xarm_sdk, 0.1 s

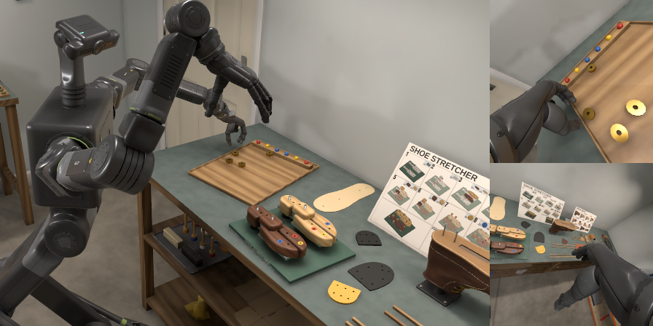R 421 -304 579, 0 0 -100, 100 0 0, 96, tips 15 -12 123, 21 106 124, 4 106 125, -13 107 122, -28 104 102. L 470 619 62, 0 0 -100, -83 -56 0, 35, tips 15 -22 125, 24 -72 125, 6 -72 125, -10 -40 67, -22 -39 60. Base. Camera 364 -1353 1022, 7 88 -47, 100 -5 6
right.set_servo_cartesian([421.5, -304.5, 579.0, -179.9, 0.1, 90.1])
right.set_gripper_position(850)
right.move_thumb(15.0, -12.0, 123.1)
right.move_index(21.1, 105.7, 124.2)
right.move_middle(4.0, 106.3, 125.3)
right.move_ring(-12.5, 106.7, 121.6)
right.move_little(-28.1, 104.4, 102.2)
left.set_servo_cartesian([470.4, 619.3, 62.2, -180.0, -0.2, -55.6])
left.set_gripper_position(306)
left.move_thumb(15.2, -22.3, 124.6)
left.move_index(23.6, -71.7, 125.5)
left.move_middle(6.5, -71.9, 125.4)
left.move_ring(-9.7, -40.2, 66.5)
left.move_little(-21.6, -38.8, 60.1)
base.move(0.0, 0.0, 0.0)

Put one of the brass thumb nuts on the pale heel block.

right.set_servo_cartesian([421.6, -304.5, 578.9, -179.9, 0.1, 90.0])
left.set_servo_cartesian([470.9, 611.6, 57.7, -180.0, -0.2, -55.4])
left.set_gripper_position(304)
left.move_thumb(15.3, -22.3, 124.6)
left.move_index(23.8, -71.1, 125.8)
left.move_middle(6.6, -71.5, 125.5)
left.move_ring(-9.8, -40.3, 65.7)
left.move_little(-21.3, -38.9, 59.4)
base.move(0.1, -0.1, 0.0)
